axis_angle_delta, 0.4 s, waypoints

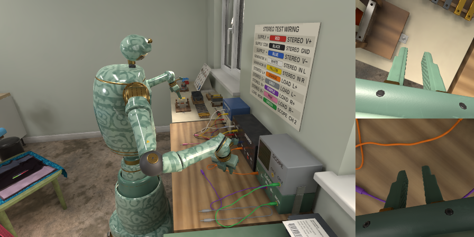R 439 -410 70, 32 26 -91, 64 -77 0, 23. L 444 505 160, 39 1 -92, 1 -100 -1, 23. Base. Camera 58 -1135 707, 19 89 -41, 97 -24 -7

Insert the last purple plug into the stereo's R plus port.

right position: -5.9 6.5 0.1; rotation: 0.01 0.01 1.00 25.2
left position: 0.0 0.0 0.0
